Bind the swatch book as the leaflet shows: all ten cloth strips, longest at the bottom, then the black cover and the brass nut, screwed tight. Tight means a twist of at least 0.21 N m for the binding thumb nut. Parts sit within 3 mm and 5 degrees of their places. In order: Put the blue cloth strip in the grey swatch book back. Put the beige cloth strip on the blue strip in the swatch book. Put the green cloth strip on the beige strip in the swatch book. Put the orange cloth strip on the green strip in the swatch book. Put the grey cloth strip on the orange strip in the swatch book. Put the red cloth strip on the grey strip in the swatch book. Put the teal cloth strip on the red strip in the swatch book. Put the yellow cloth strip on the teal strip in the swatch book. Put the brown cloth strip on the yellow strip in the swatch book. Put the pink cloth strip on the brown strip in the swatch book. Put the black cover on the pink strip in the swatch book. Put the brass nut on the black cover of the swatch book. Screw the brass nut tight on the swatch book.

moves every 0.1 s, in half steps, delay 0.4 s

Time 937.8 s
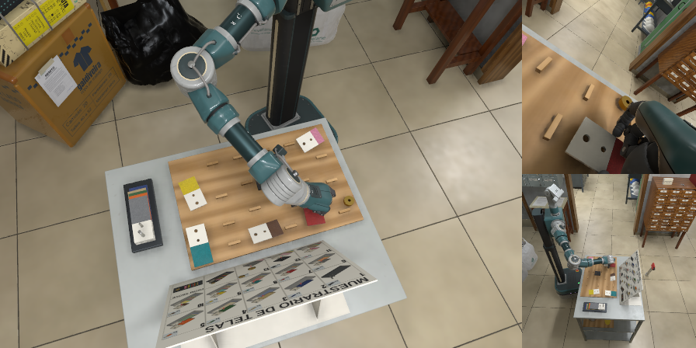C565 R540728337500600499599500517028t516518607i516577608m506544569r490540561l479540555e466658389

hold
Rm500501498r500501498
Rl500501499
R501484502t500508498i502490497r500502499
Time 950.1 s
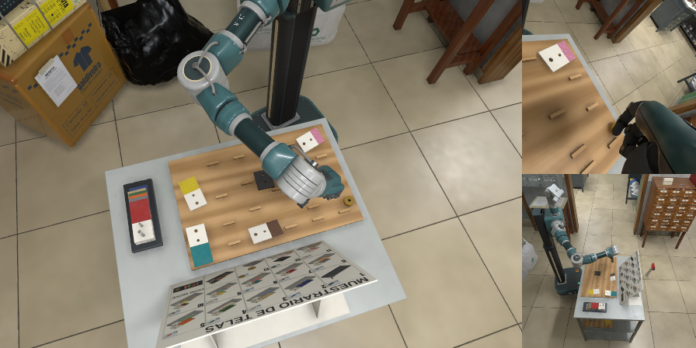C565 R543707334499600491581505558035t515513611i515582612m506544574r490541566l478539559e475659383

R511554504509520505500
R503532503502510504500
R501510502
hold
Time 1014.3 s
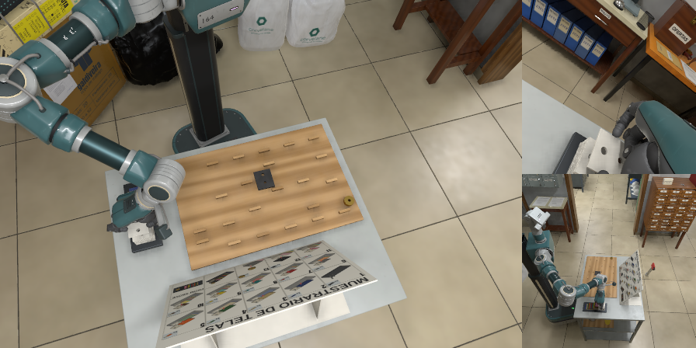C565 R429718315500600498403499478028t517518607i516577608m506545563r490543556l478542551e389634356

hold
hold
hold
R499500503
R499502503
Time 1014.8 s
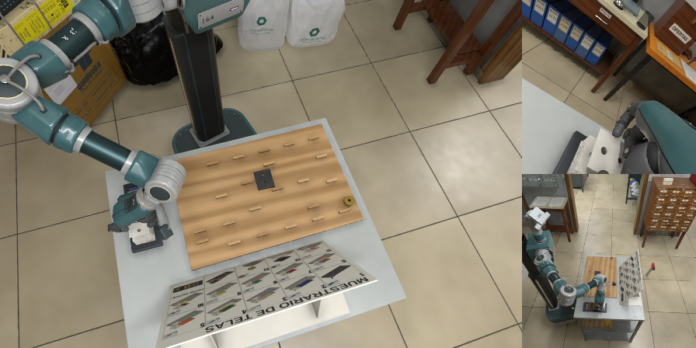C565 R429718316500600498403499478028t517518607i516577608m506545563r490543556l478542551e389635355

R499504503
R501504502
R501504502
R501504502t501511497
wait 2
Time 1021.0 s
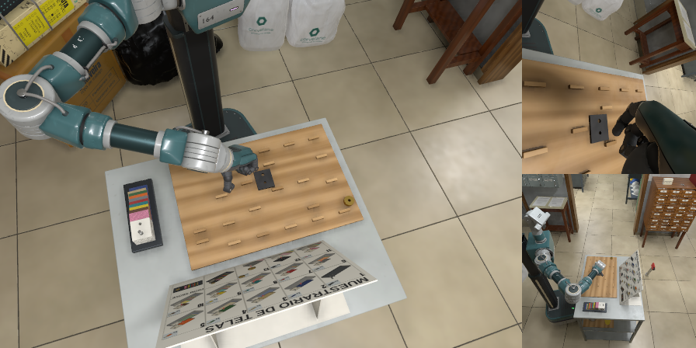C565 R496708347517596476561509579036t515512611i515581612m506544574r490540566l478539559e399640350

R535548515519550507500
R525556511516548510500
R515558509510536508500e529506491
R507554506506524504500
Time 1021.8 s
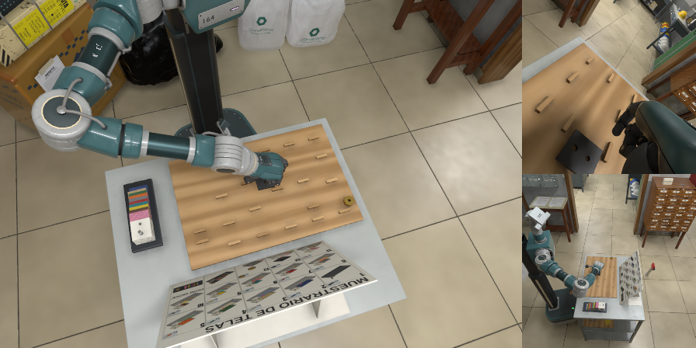C565 R510725353501600497596500528036t515512611i515581612m506544574r490540566l478539559e413645345

R501512502502500499500
R500524500504498500500
R500528500
R500522500
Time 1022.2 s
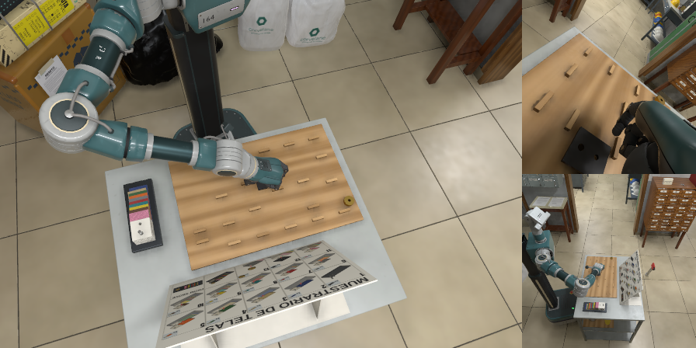C565 R509728353501600498597500524036t515512611i515581612m506544574r490540566l478539559e413645345

R499514503
hold
hold
hold
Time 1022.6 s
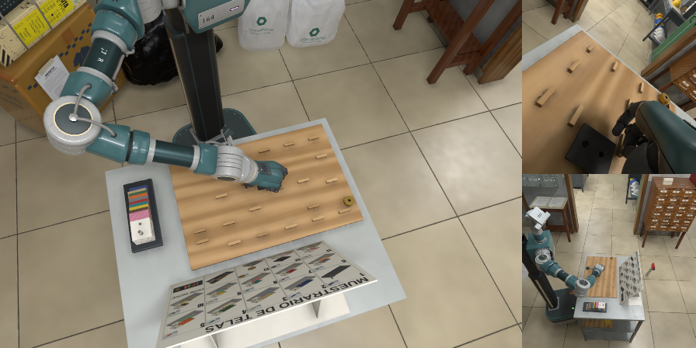C565 R509733353500600500597500525036t515512611i515581612m506544574r490540566l478539559e414649345

R501502502t501505495i501495495
R501506502
hold
Rt500504499i500502500
Rt501505500
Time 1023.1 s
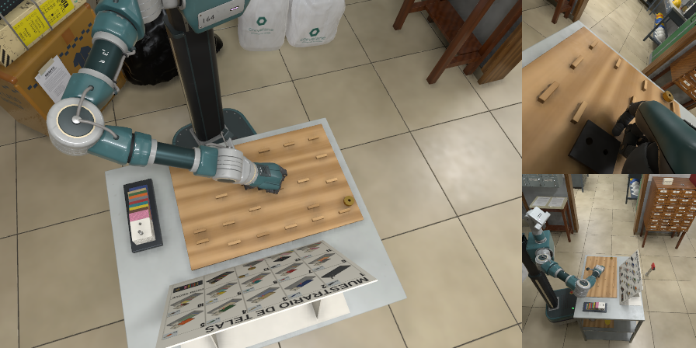C565 R509734353501600500597499525036t515512611i515581612m506544574r490540566l478539559e414649345

Rt500502500i500497500
R502492504t500502499i501493498m500500497r500501498l500501498
R502486504t500504499i501491498r500500497l501500497
R501478502i501493498m500500497r500500497l501501497
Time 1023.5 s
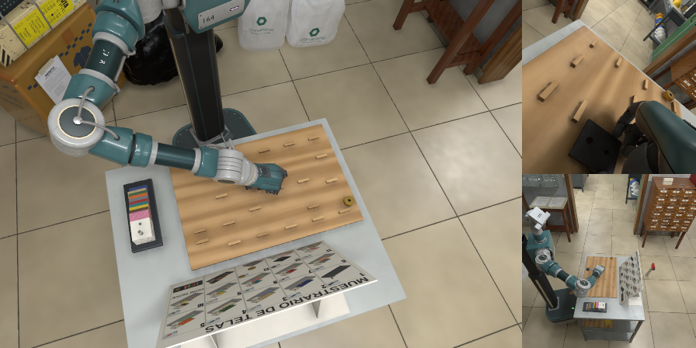C565 R509735353501600500597499525028t516519607i516578608m506544574r490540566l478539559e414649345

R501472502m500500497r500500497l501501498
R501468502t500506498m500500497r500500497l501501498
R500472504m500500497r500500497l500500498
R500484504
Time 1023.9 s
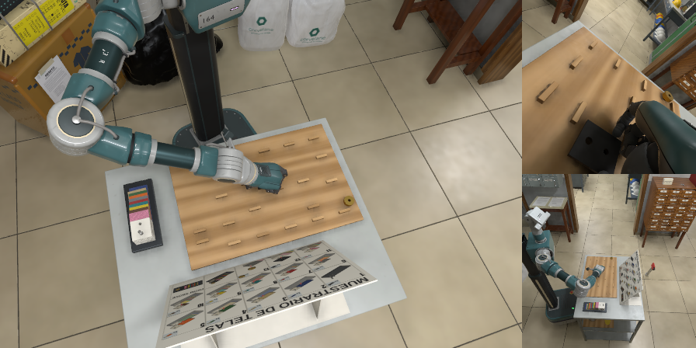C565 R509733353500600500597500525028t517517607i516577608m506544572r490540563l479539557e413648345

R501494502m500500497r500501497l500500498
hold
Rm500500497l500501498
R502494504t499507498i501491497r499501499
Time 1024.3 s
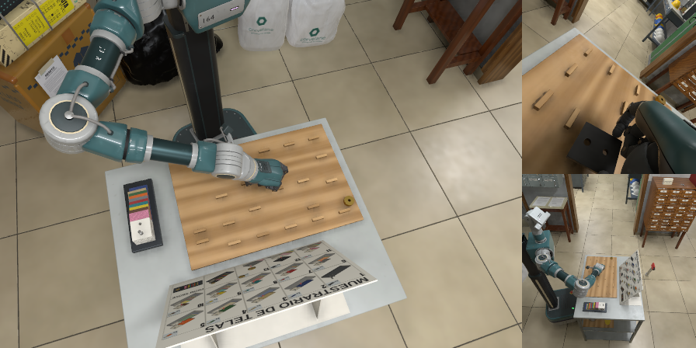C565 R509727353501600500597499525028t517518607i516577608m507544568r490540560l479540554e412646346

R502470504498498501500t500510497i502488496m500501498r499501499l500501499
R499442503497494499500
R492428501490478492500r500501499
R482430499482460489500
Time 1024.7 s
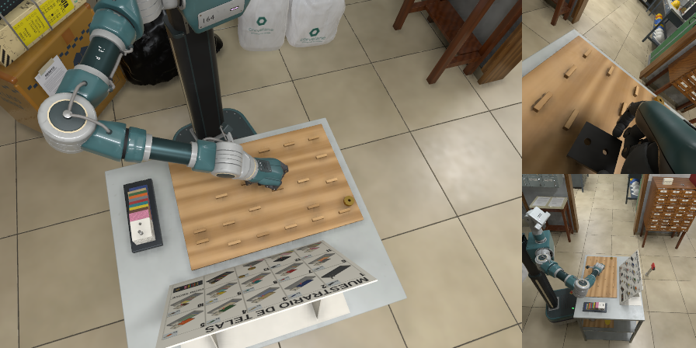C565 R509727353501600500597499525028t517518607i516577608m507544565r490541557l479541552e412646346

R467448495477450488500
R458468490476450491500
R453482488473450494500
R452488487471450498500
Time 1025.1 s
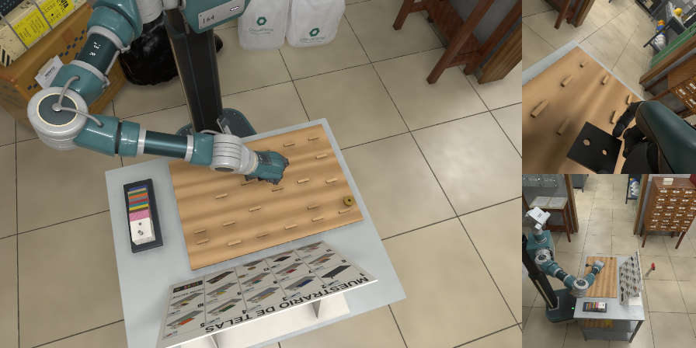C565 R508714352505600494593497536028t517518607i516577608m507545563r490542556l478542551e406641347

R450492487471450504500e474488512
R452494487473452508500
R451494485474452512500
R449496484474452516500
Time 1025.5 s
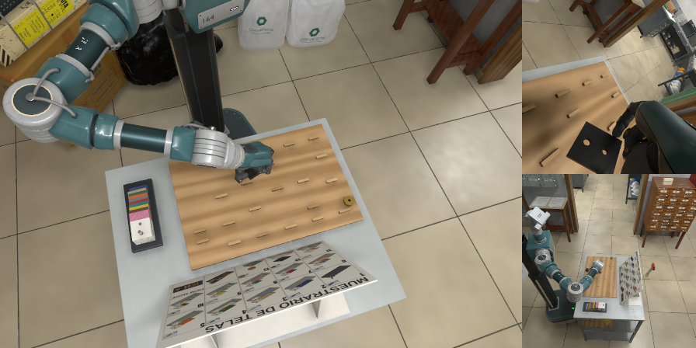C565 R499708349516596478573503568028t517518607i516577608m507545563r490542556l478542551e397641351

R449496484476452520500
R451498483480452524500
R450498481482452528500
R450500481483452530500
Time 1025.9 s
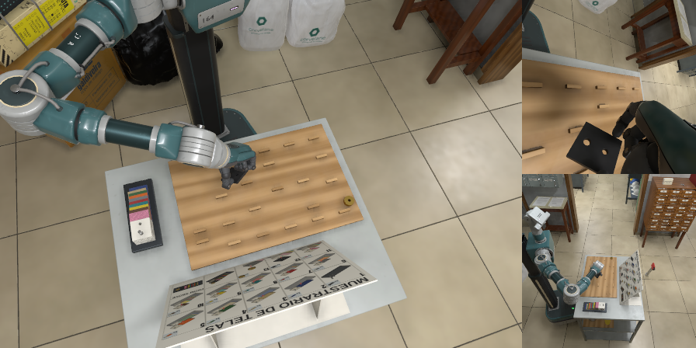C565 R488706345521592466543523587028t517518607i516577608m507545563r490542556l478542551e393638353

R451498483485454529500
R451498483485454529500
R450498481484454532500e505484498
R452498480484454532500
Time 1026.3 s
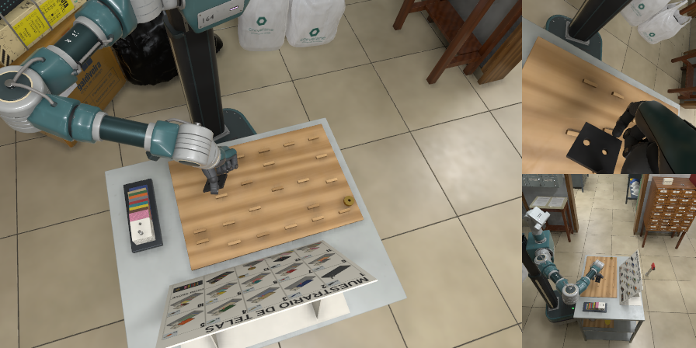C565 R477706341520589459504541591028t517518607i516577608m507545563r490542556l478542551e394636352

R452498482485454531500
R451498483488454532500t499510497r500501499
R450500481491454533500
R450500481495454533500
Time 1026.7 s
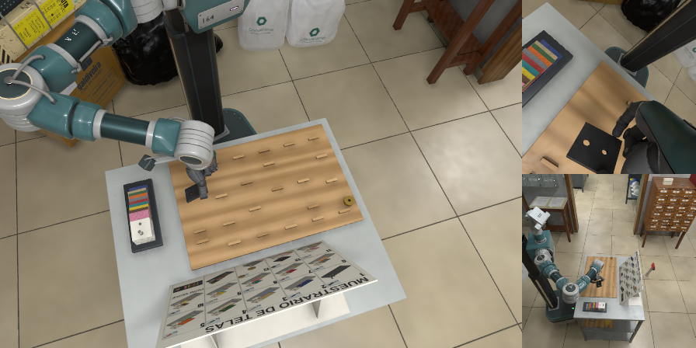C565 R466706336516588455463547580028t517518607i516577608m507545563r490542556l478542551e395634352

R452502480500454533500
R452504480506452532500
R452504480510452531500e490496507
R452506480512452527500e481494511
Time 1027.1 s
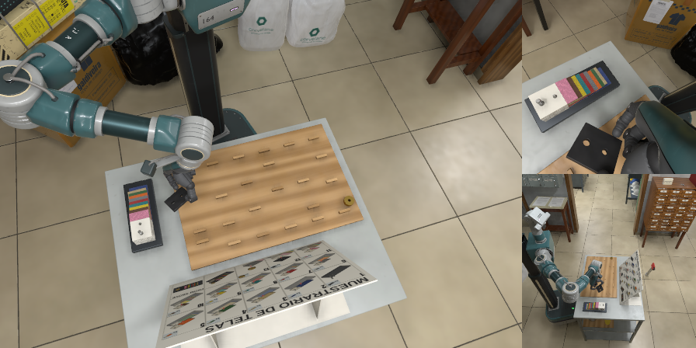C565 R453706331512588454425538554028t517518607i516577608m507545563r490543556l478542551e394633353

R452506480515452524500
R450508481516450521500
R450514481515450518500
R454520481513452514500
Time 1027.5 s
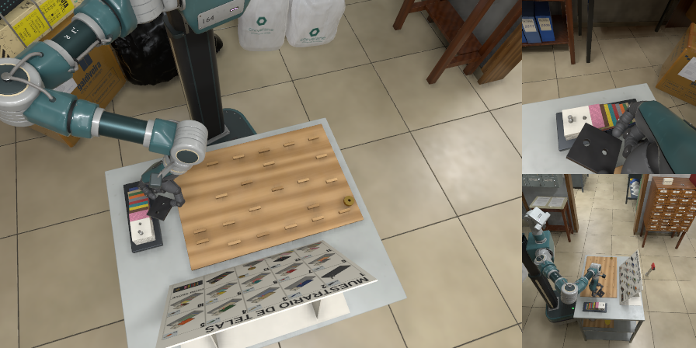C565 R443708327508592463406519527028t517518607i516577608m507545563r490543556l478542551e391633354

R466526487509458511500
R477530493504468509500e475520518
R490520498502482504500
hold
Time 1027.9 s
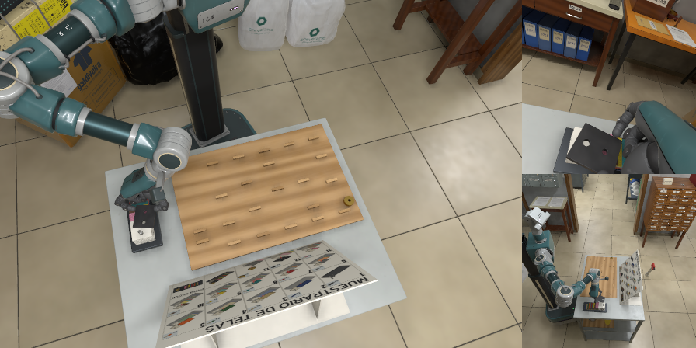C565 R432711323506597476400504491028t517518607i516577608m507545563r490543556l478542551e382634360

R502498504
R502498504498500501500
hold
R499500503497500499500
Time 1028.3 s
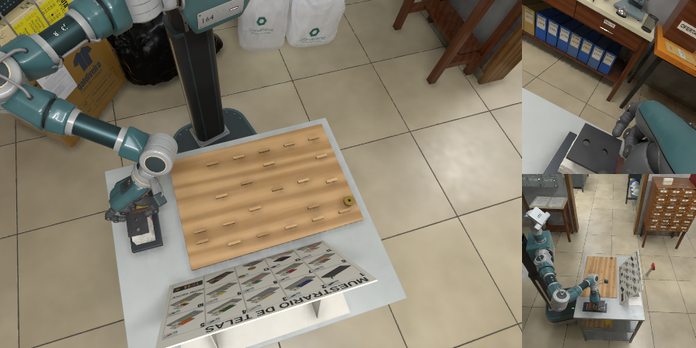C565 R428716321506598481404501472028t517518607i516577608m507545563r490543556l478542551e379637362

R499502503492500497500
R499506503486500498500
R499508503486500498500
R499508503
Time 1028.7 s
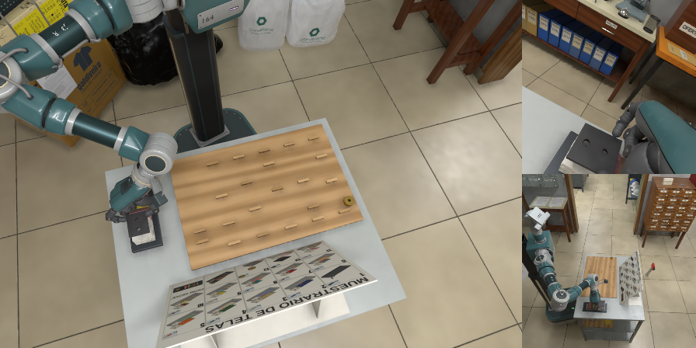C565 R428716321506598480404500471028t517518607i516577608m507545563r490543556l478542551e379637362

R501504502497500499500
hold
hold
hold
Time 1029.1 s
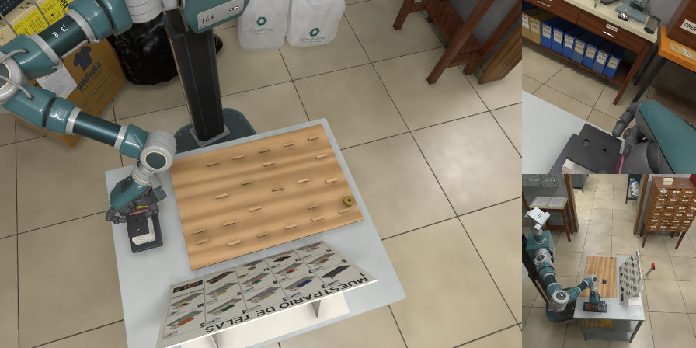C565 R427718321508596472404500472028t517518607i516577608m507545563r490543556l478542551e378638363

R499500503
R499502503
R500504504
R502504504
R502504504
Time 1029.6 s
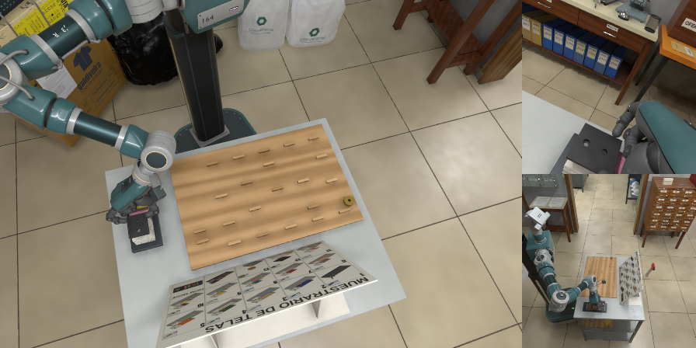C565 R427718321508596472404500472028t517518607i516577608m507545563r490543556l478542551e378638363

R501504502
hold
hold
hold
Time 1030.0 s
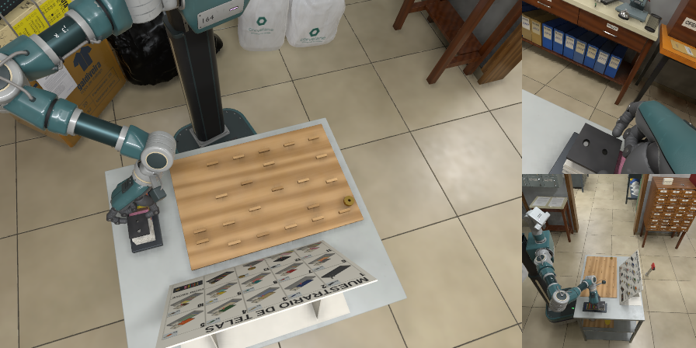C565 R427719321508596472404500472028t517518607i516577608m507545563r490543556l478542551e379638363

R502502504
R502506504
R499508503
R499506503
R501504502
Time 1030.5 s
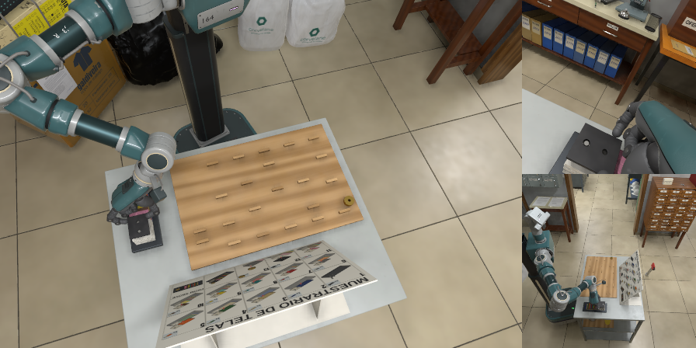C565 R427720321508596472404500472028t517518607i516577608m507545563r490543556l478542551e379638362

R502504504
R502504504
R501504502
R501504502
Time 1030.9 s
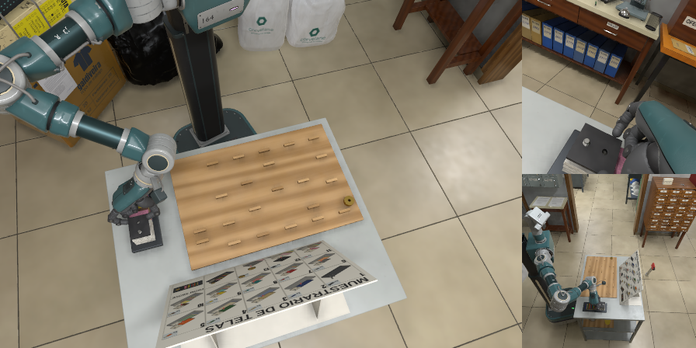C565 R427722321508596472404500472028t517518607i516577608m507545563r490543556l478542551e379639362

R501504502
hold
Re496510506
hold
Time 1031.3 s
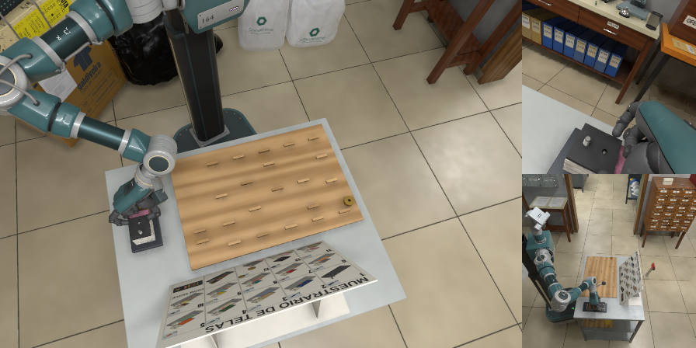C565 R427723321508596472404500472028t517518607i516577608m507545563r490543556l478542551e380639362

hold
Rt499508497i502491497
R502498504t500503499i501497499
R502494504t500499500i500501500
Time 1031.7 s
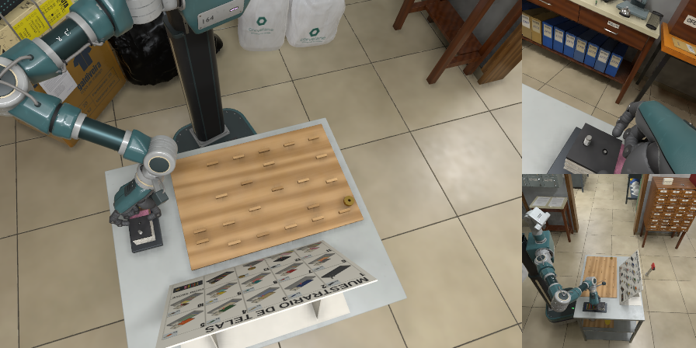C565 R427723321508596472404500472028t517518607i516577608m507545563r490543556l478542551e380640362

R501486502498500501500i499501500
R499464503496496502500t500497501i499502501
R504442505495492502500t499495504i499504504m500499504r500499502l500499502
R531434510481484506500m500499507r500498506l500499503
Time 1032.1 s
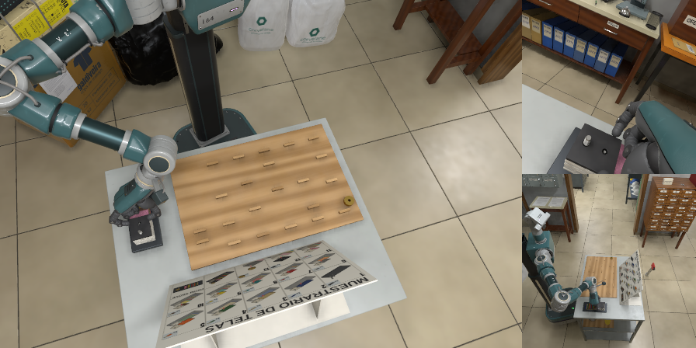C565 R427723321508596472404500472029t517518607i517577608m507545563r490543556l478542551e380640362

R564442515467474510500m500498507r500499504l501497504
R588462520462466513500m500500506r500497504l501499505
R599482521462462513500m500500504r500498504
R606492520470460511500l500500503
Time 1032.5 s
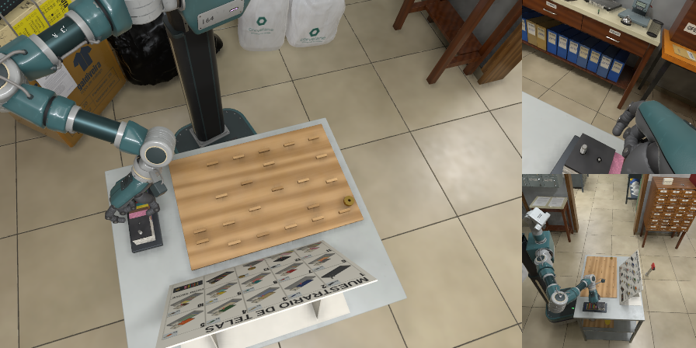C565 R432711322508592463407493463035t516513611i515582612m507544569r490541560l478540554e377639364

R609496519482460513500r500500502
R609496517491460515500m500500501r500500502l500500501e591496459
R609498517497458517500l500500501e586492468
R609498517500458515500r500501501e581490475
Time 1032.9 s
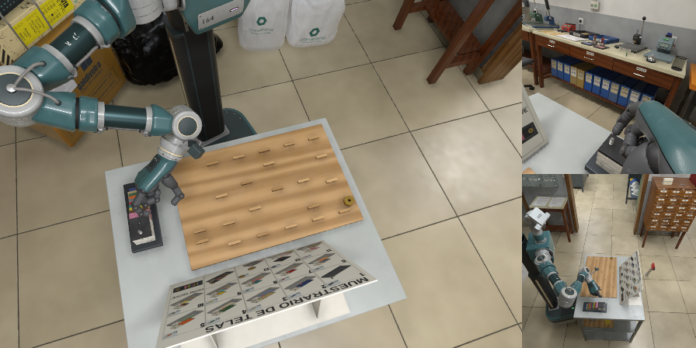C565 R450706324512583445420475445035t516513611i515582612m507543573r490539564l479539558e393640353

R609500517500458515500e577488481
R608496515498458516500
R607498518498458516500
R609498517499458513500
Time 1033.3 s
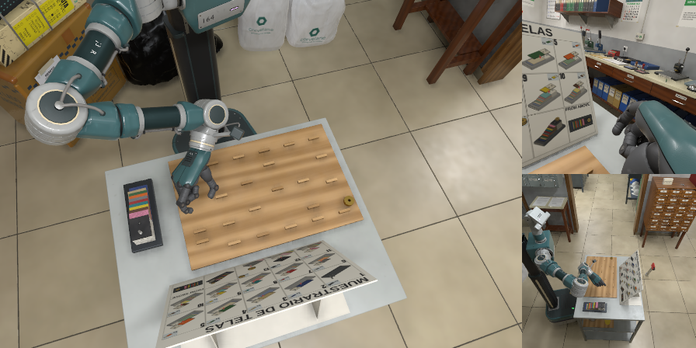C565 R474706327519583447444465425035t516513611i515582612m506543574r490540566l478539559e413639345

R608498515499458513500
R608496515497456512500
R609496517497456512500
R607496518495456513500
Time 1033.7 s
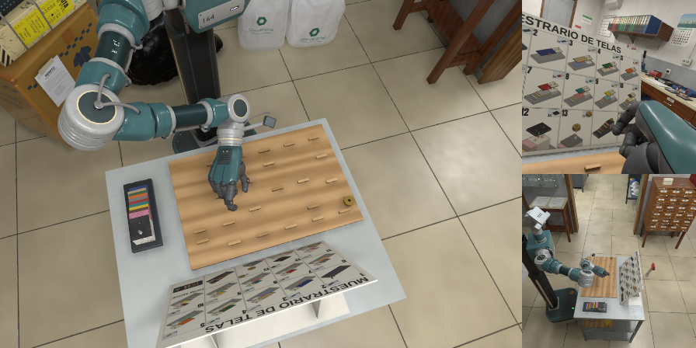C565 R498706330525585454475459412035t516513611i515582612m506543574r490540566l478539560e430636343

R608496515495456513500
R608498515494456511500e555480510
R606498516497456512500e560468517
R605500514503456521500e559464519
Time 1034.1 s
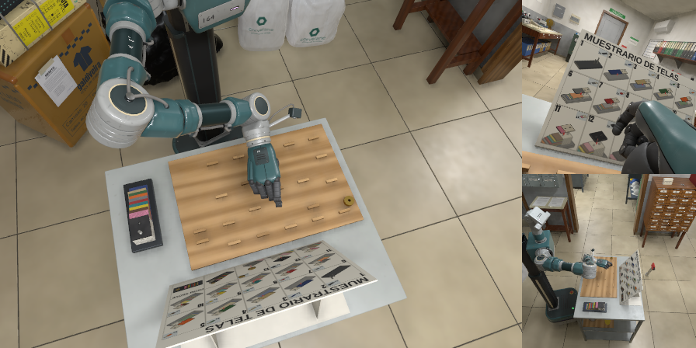C565 R522706333530587460509456411035t516513611i515582612m506543574r490540566l478539560e444632343

R603504510511458528500e556468521
R595508507517462534500e554478522
R584516506522466538500e550502519
R573532506524468538500e549532515
